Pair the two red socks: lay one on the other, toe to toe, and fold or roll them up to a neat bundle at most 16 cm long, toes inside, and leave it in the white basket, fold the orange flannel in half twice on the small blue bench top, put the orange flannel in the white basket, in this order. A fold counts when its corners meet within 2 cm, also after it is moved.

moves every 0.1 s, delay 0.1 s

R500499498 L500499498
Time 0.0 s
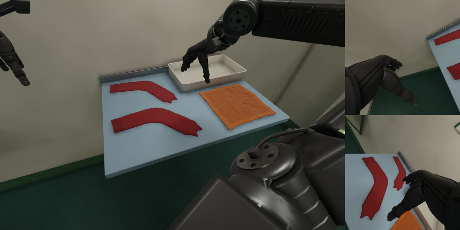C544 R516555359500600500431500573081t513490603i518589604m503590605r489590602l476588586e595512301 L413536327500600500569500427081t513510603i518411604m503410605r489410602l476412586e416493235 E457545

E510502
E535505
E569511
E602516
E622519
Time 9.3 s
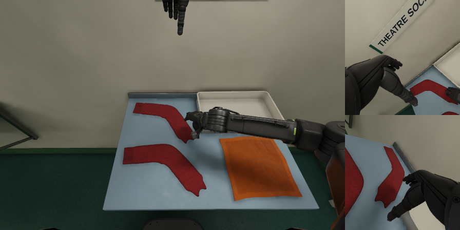C551 R519633345497600505455494589081t513490603i518589604m503590605r489590602l476588586e598572291 L503534361500600500500500400081t513510603i518411604m503410605r489410602l476412586e442491292 E500552

hold
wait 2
R499498498
hold
hold
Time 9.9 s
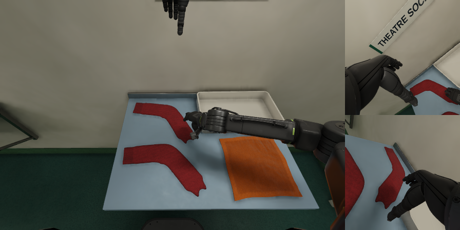C551 R519633345497600505455494589081t513490603i518589604m503590605r489590602l476588586e598572292 L503534361500600500500500400081t513510603i518411604m503410605r489410602l476412586e441491292 E500552

hold
R499503500t500501500i500499500m500499500r500499500l500499500 L492513502t500499500i500501500m500501500r500501500l500501500
R498507501t500506501i500494501m500493500r500493500l500495503 L485528506501501500500t500494501i500506501m500507500r500507500l500505503
R497511503t500512501i500489501m500488500r500488500l500492504 L477546510t500488501i500511501m500512500r500512500l500508504e477521516
R496512504t500515501i500486501m500488500r500488500 L472556513501502500500t500485501i500514501m500512500r500512500
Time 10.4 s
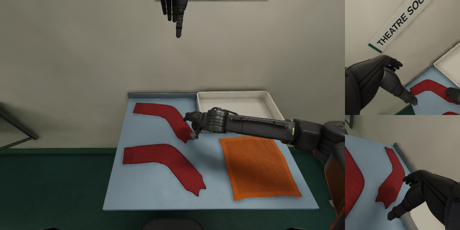C551 R518634345497600505455494589081t513492604i518586605m503587605r490587602l476586587e597573292 L501537362500600500500500400081t513508604i518414605m503413605r490412602l476414587e440492293 E500552

R496512504t500512500i500488500m500488500r500488500l501493503 L469563515t500488500i500512500m500512500r500512500l501507503
R497512503t500503500i500499500m500499500r500494500l501494502 L468565515501502500500t500499500i500500499m500501500r500506500l500506502
R497512502t500509500i500496500m500497500r500496500l500493502 L468566515t500493500i500503500m500503500r500506500l500508502e479528514
R498513502t500501500i500501500m500499500r500498500 L469565514501502500500t500496500i500504500m500504500r500503500
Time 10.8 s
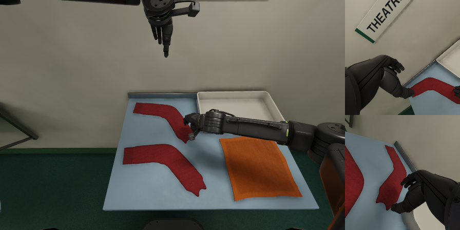C551 R518638346497600505455494589054t513506605i518573606m503574605r490573602l477577591e596575292 L492556367500600501498501400055t513494605i518427605m503426605r490427602l477423591e432500298 E500552

R498514503t500505500i500497500l500498500 L469566515501502499500r500503500l500503500e479538516
R498515503t500499500m500498500 L468566515i500501500m500501500e477544516
R498516503t500503500i500499500m500499500 L468567516501502500500t500494500i500503500m500501500e476552516
R498516503t500498500i500499500m500498500 L467566515t500499500i500501500m500502500
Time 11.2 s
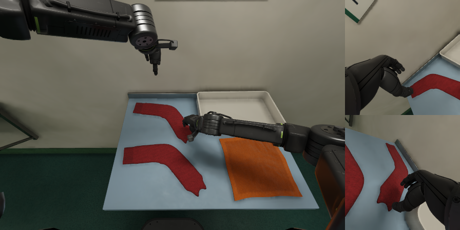C551 R517643348497600505455494589049t513510605i518571606m503573605r490571602l477572592e593577292 L482577373500600502496502400048t513490605i518431605m503430605r490431602l477429592e424511303 E500552

R498515502 L468566515502502500500t500496500i500503500
R499514502 L468566515t500502500i500499500e484552508
R499513500m500499500 L469566515502501500500i500499500
R499512500 L468566515502501500500t500503500
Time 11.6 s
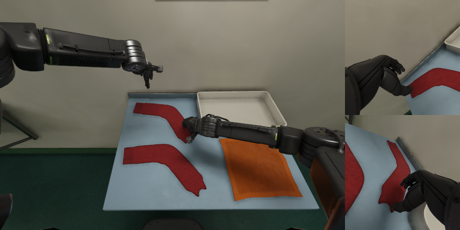C551 R517648349497600505455494589049t513509605i518570606m503571605r490571602l477572592e592580292 L472599378500600503494503400043t513487605i518433605m503431605r490431602l477429592e418526306 E500552

R499512500 L468566516502502500500
R500511500 L468566516
R500511499 L469566516e503553500
R500510499 L469565515502502500500e508554501
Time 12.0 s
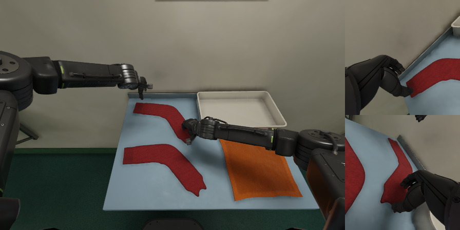C551 R516652349497600505455494589049t513508605i518570606m503570605r490571602l477572592e590582292 L462620383500600504492504400046t513490605i518432605m503431605r490431602l477429592e416542307 E500552

R500509499 L472564514e515551500
R500507499 L475561512
R500507499 L483555508502501500500
R500506499 L490548505e525545496
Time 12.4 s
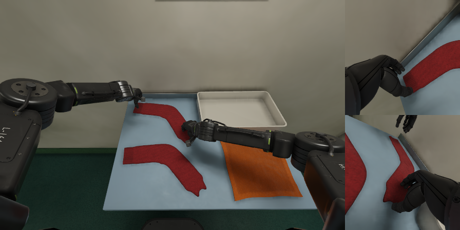C551 R516655349497600505455494589049t513508605i518570606m503570605r490571602l477572592e589584291 L453642388500600505490505401046t513490605i518431605m503431605r490431602l477429592e419558307 E500552

R500506498 L496539502
R500506498 L498530500
L500518499
L501509499501500500500
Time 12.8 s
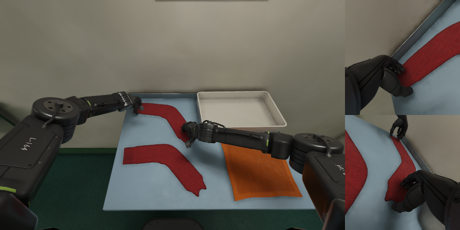C551 R516658349497600505455494589049t513508605i518570606m503570605r490571602l477572592e588585291 L450656390501600506490506401046t513490605i518431605m503431605r490431602l477429592e426571306 E500552

hold
hold
hold
R500500500
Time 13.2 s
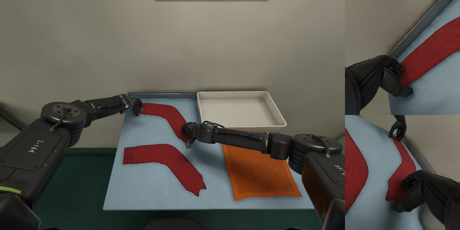C551 R516658349497600505455494589049t513508605i518570606m503570605r490571602l477572592e588585291 L450659390501600506490506401046t513490605i518431605m503431605r490431602l477429592e428573306 E500552

hold
R500501500 L501501498
hold
R500502499 L501502498
hold
Rt500501500
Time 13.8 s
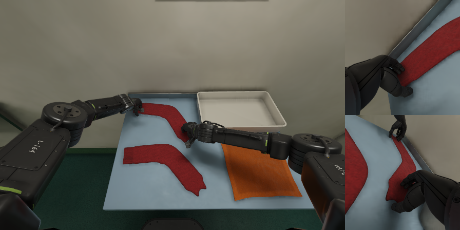C551 R516658349497600505455494589050t513508605i518570606m503570605r490571602l477572592e588585292 L450659391500600506490506401046t512490605i518431605m503431605r490431602l477429592e428573306 E500552

hold
Lt501500500
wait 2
R500502501t500505500i500496500m500495500r500495500l500495500 L500502499t501495500i500505500m500505500r500505500l500505500
R499502502 L500502500
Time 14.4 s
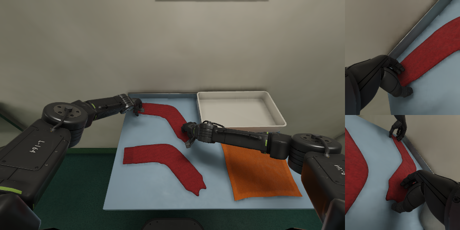C551 R516658349497600505455495589049t513508605i518570606m503570605r490571602l477572592e588585292 L450659391500600506490506401046t512490604i518432605m503432605r490431602l477429592e429574306 E500552

R499501503i500496500m500495500r500495500l500496500 L501502501i500505500m500505500r500505500l500505500
R498501503i500495500m500495500r500495500l500496500 L501501502i500505500m500505500r500505500l500505500
R498501503t500505500i500495500m500495500r500495500l500495500 Li500505500m500505500r500505500l500505500
R498501503t500505500i500494500m500495500r500495500 L500501502t501499500i500505500m500505500r500505500l500505500
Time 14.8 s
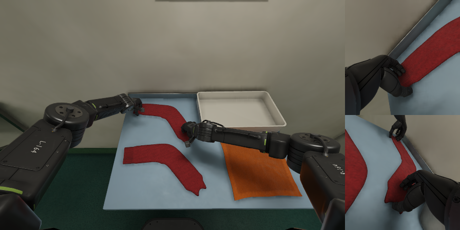C551 R516658350497600505455495589041t513510605i518564606m503563605r490564602l477565592e587585292 L450659391500600506490506401038t512489604i518439605m504439605r490438602l477437592e429574307 E500552

R499501503t500505500i500494500m500495500r500495500l500495500 Li500505500m500505500r500505500l500505500
R499501503t500505500i500494500m500495500r500495500l500495500 L501501501i500505500m500505500r500505500l500505500
R499501503t500505500i500493500m500495500r500495500l500495500 L501501501t500499500i500506500m500505500r500505500l500505500
R498501503t500506500i500493500m500494500r500495500l500495500 L501501501i500506500m500505500r500505500l500505500
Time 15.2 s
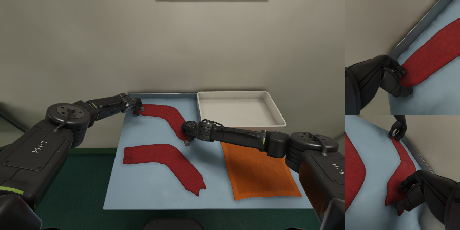C551 R515658351497600505455495589031t513513605i518557606m504557605r490557602l477559592e586585293 L450659392500600506490506401033t513490604i518445606m504445605r490445602l477443592e430574306 E500552

R498501503t500506500i500493500m500495500r500495500l500495500 L501501501i500506500m500505500r500505500l500505500
R498501503t500506500i500493500m500494500r500495500l500495500 L501501501i500506500m500505500r500505500l500505500
Rt500507500i500492500m500495500r500494500l500495500 L501501501i500506500m500505500r500505500l500506500
R499501502t500507500i500492499m500494500r500494500l500495500 L501501501i500507500m500505500r500505500l500506500
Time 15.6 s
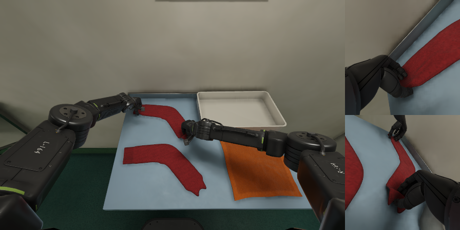C551 R515658352497600505455494589017t513519605i518549606m504550606r490551602l477553592e585585293 L450659392500600506490506401027t512491604i518452606m504451605r490451602l476450592e432575306 E500552

R499501502t500507500i500491498m500494500r500494500l500495500 Li500507499m500505500r500506500l501506500
R499501502t500507500i500493498m500494500r500494500l500494500 L500501500i500507498m500505500r500506500l501506500
R498501503t500507500m500495500r500494500l500494500e496497505 L501501500m500505500r500506500l500506500
Rt500508499m500495500r500494500l501494500 L501501501i500503499m500505500r500505500
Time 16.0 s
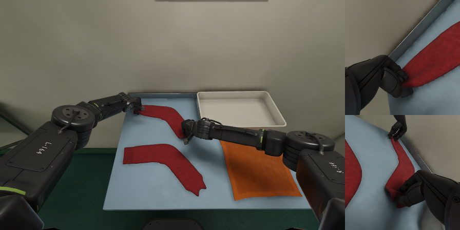C551 R514658353497600505455494589003t513526605i518541605m504543606r490543603l476546592e585585294 L450659393500600506490506401020t512491604i518460605m504458605r490458603l477457592e433576306 E500552

R498501503t500509499m500496500l501495500 L501501501t500489499i499500500m500500499
R499501503t500506498m500499499 Lt501483499i499503499m500501499
Rt501511497i499495498m500498499 L500501500t502479497i499506497m500502498
R500500500t501517495i499492497m500496498 L501499499t501483497i500506497m500503499
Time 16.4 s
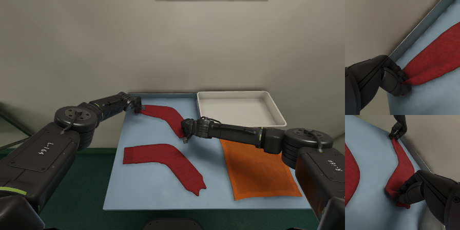C551 R514658354497600505455494589000t513528606i518541605m503540605r490538603l477540592e584584295 L451659394500600506490506401007t513481604i517463604m504461604r490462603l476460592e434577306 E500552

R500493497t501519494i499490496 L501493497t501488497i500505497m500504499
R500486495 L500485493
R501476492t501518494m501495498 L500475489
R501470489500499500500 L500468485500499500500i498506498
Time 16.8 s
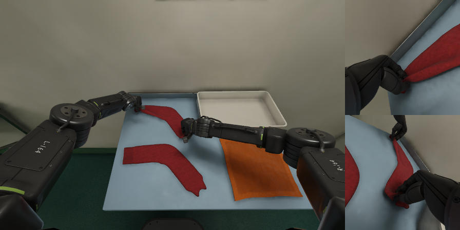C551 R514656353497600505455494589000t513530605i521540605m503540606r490538603l477540592e585583294 L451657393500600506490506401001t513476603i518463603m503462604r490462603l476460592e432575306 E500552

R501468488m501495497 L500466484t501489498
R501471489 L500469485m501503499
R501480492500499500500 L500478490500499499500t501488497
R501489496
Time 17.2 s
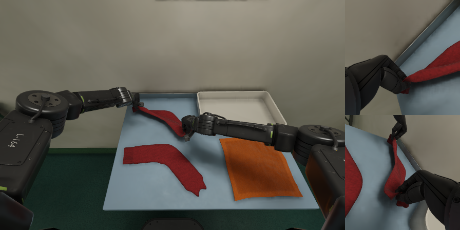C551 R514646350497600505454494589000t513530605i521540605m503540606r490538603l477540592e589580294 L451647389500600506491506401001t513476604i515462604m503463605r490462603l476460592e421564307 E500552

hold
hold
R500499499
hold
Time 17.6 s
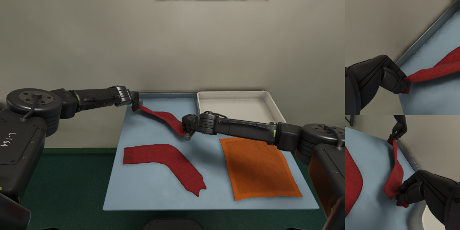C551 R514645350497600505453494588000t513530605i521540605m503540606r490538603l477540592e591578294 L451645389501600506491506401001t513476604i515462604m504463605r490462603l476460592e418562306 E500552

hold
hold
L500498496
hold
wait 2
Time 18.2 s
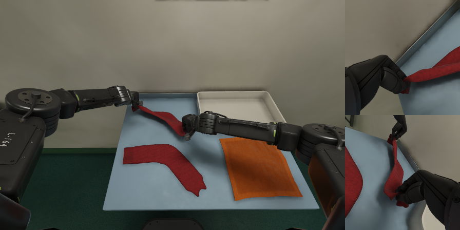C551 R514644350497600505453494588000t513530605i521540605m503540606r490538603l477540592e591578294 L451645388501600506491506401001t513476604i515462604m504463605r490462603l476460592e418562306 E500552

hold
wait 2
R501493488500499500500 L500494486500499500500
R503486477500498500500 L499487472500498500500
R505478463500497500500e521489490 L499478456500497500500
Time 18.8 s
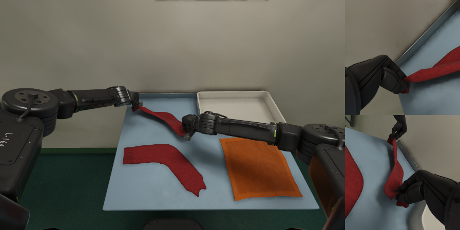C551 R514644348497600505453494588000t513530605i521540605m503540606r490538603l477540592e591578293 L451644386501600506492506401001t513476604i515462604m504463605r490462603l476460592e417562305 E500552

R506473453500496500500 L499472446500496500500
R509471448500495500500 L501470438500495500500
R513473446500494500500 L504471435500493500500
R520478446500492500500 L509477433500492500500e471493479
